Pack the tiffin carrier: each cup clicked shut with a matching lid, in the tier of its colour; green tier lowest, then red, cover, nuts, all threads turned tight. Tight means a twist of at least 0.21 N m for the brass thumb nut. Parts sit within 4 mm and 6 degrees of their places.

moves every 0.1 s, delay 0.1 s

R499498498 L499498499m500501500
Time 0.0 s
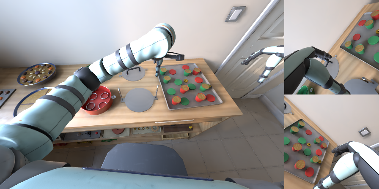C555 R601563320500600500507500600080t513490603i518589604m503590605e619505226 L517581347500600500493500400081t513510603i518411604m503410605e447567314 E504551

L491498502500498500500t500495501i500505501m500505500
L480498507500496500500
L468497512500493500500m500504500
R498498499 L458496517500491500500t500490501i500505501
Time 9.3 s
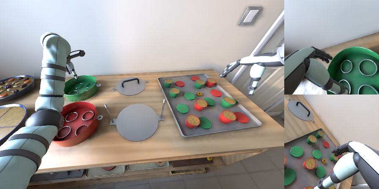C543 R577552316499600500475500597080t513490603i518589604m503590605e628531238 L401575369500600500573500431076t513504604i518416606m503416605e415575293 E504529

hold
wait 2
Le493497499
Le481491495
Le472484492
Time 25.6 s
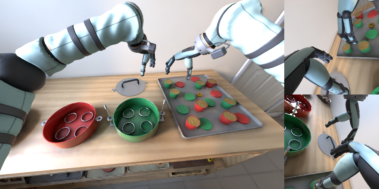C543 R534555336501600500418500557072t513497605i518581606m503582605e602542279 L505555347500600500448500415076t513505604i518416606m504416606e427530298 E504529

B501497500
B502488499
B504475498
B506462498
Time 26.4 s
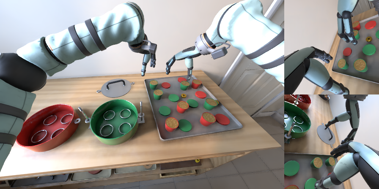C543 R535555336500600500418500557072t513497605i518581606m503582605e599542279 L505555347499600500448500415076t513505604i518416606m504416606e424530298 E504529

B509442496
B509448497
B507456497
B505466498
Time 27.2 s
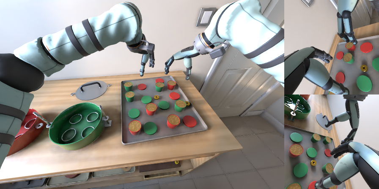C543 R533555336500600500418500557072t513497605i518581606m503582605e600542279 L504555347500600500448500415076t513505604i518416606m504416606e424530298 E504529

hold
hold
hold
hold
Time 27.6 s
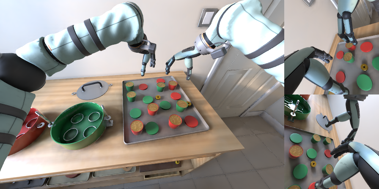C543 R534555336501600500418500557072t513497605i518581606m503582605e602542279 L505554347500600500448500415076t513505604i518416606m504416606e427530298 E504529

hold
hold
Re500494499
Re503482495
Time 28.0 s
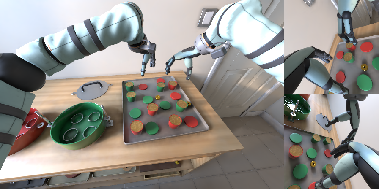C543 R534555336501600500418501557072t513497605i518581606m503582605e602542279 L505554347500600500448500415076t513505604i518416606m504416606e427530298 E504529

Re504475492
Re503474491
Re501473491
Re499475493
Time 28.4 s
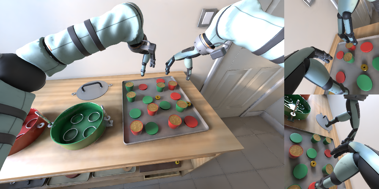C543 R534555336501600500418501557072t513497605i518581606m503582605e604532275 L505555347500600500448500415076t513505604i518416606m504416606e427530298 E504529

Re496475492
hold
hold
Re498499501
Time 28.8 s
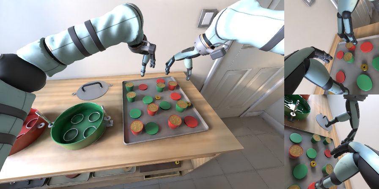C543 R534555336501600500418500557072t513497604i518581606m503582605e604523272 L505555347500600500448500415076t513505604i518416606m504416606e427530298 E504529

hold
hold
R498508498500495500500 L500510498500499500500t500498500i500502500m500502500
R496519498500490500500 L500523498500498500500t500495501m500501500
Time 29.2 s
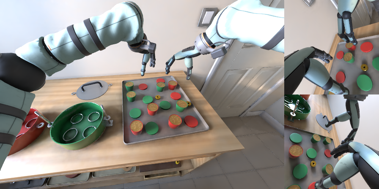C543 R534555336501600500417500556072t513497605i518581606m503582605e604521271 L505555347500600500448500415076t513505604i518416606m504416606e427530298 E504529

R495528499500486500500 L500535499500497500500t500486502i500507501m500504500
R494533500500484500500 L499544499500496500500t500497501i500501500m499500500
R494536499500482500500 L500547498500496500500t500490501i500505501m500503500
R493536498500481500500 L500547498500496500500t500506499i500497499m500499500
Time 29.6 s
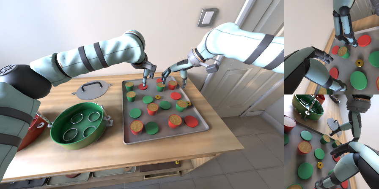C543 R532569336501600500407501537072t513497605i518581606m503582605e604529275 L505572347500600500452500412065t513497606i518421606m503419606e425537299 E504529

R493535498500482500500 L500546498500496500500
R494536498500482500500e489524512 L500544498500496500500
R494536499500482500500 L500535498500497499500t500504499
R495534499500483500500 L499525498500498499500
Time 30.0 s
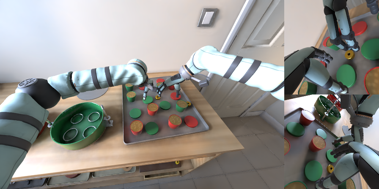C543 R530586336500600500400500509072t513497605i518581606m503582605e601541280 L506593347500600500458500409071t513502605i518419605m504418606e425548300 E504529

R496528498500486500500 L499513498500498500500
R498519498501490500500
R499509498501494500500
hold
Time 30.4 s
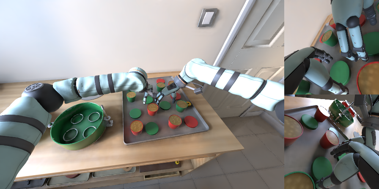C543 R529597336500600500400500490072t513497605i518581606m503582605e597550283 L506598346500600500460500409072t513503605i518418605m504418606e425552300 E504529

R500498499500500500500
hold
R499499499t500503500i500498500m500497500 L500499499t500497500i500503500m500502500
R499503498t500505500i500496500m500495500 L501503499t500495500i500505500m500504500
R499508498t500505500i500496500m500495500 L501508500i500505500
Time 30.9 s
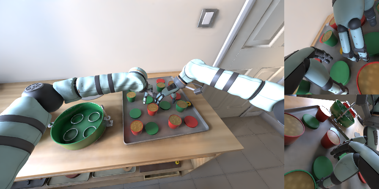C543 R529598336500600500401500490070t513498605i518581606m503581605e596551284 L506598347500600500459500409071t513502605i518419605m504418606e425552300 E504529

R500509499t500505500i500496500m500495500 L500509500t500496500i500505500m500504500
R500508499t500505500i500496500m500495500 L500508499t500496500i500505500m500505500
R499504499t500505500i500496500m500495500 L500504498t500496500i500505500
Rt500504500i500496500m500495500 L499503498t500496500i500505500m500505500
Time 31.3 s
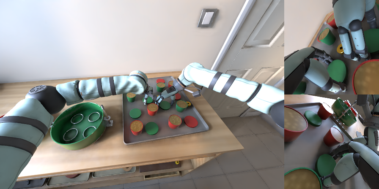C543 R528602336500600500401500490058t513504605i518575606m504575605e596553284 L506601347500600500460500409060t513497605i518426605m503423605e426554300 E504529

Rt500499500i500496500m500495500 Lt500501500i501500500
R501502499t500503500i500499500m500499500 Li500499500
Rt501510500i500495500m500498500 Lm500505500
Rt501517499i500491500m500496500
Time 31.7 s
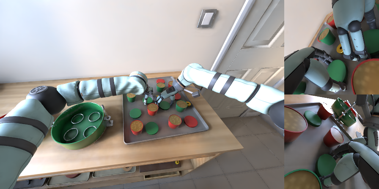C543 R528602336500600500401500490056t513505604i518574605m503573605e596553284 L506602347500600500460501409058t513496605i518427605m504425605e426555301 E504529

Rt501518499i500489500m500494500 Lm500505500
R500501500500501499500i500489500m500493500 L499500499m500505500
R500496500500505500500t501517498i500488499m500492499 L497489501
R500490502500510500500 L493475505t500497500i500502500m500500501
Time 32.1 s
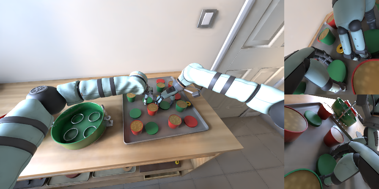C543 R528602336500600500400500490053t513507605i518573605m503573605e596553284 L506602347500600500459500409058t513497605i518426605m503428605e426555301 E504529

R500483505500514500500 L482467514t500489500i500506500m500501500
R499481508500517500500e501484499 L471467523t501482500i500510500m500503500
R498483513500519500500 L464472530t501483499i500510500m500505499
R498485517500519500500 L462477533t501483499i499512500m500507499
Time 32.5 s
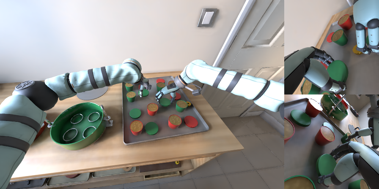C543 R528596338500600500400500510053t513507604i518572605m503572605e598548282 L499590353500600500459500409054t513494605i518428605m503428605e421549299 E504529

R499487520500519500500 L461480534i499512499m500508499
R499487520501519500500 L464483532
R498486520501519500500 L473496522501500500500
R498487519500519500500 L484509511
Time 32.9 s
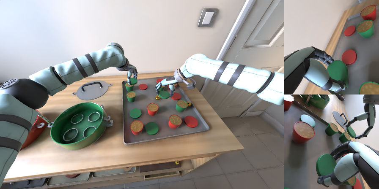C543 R528591347500600500408500538053t513507604i518572605m503572605e596543283 L483582368500600499459499409053t513494605i518429606m503429605e417546298 E504529

R498487519500518500500 L493508505
R499487520501518499500
R499487520501519499500
R499487520501519500500 L500499498
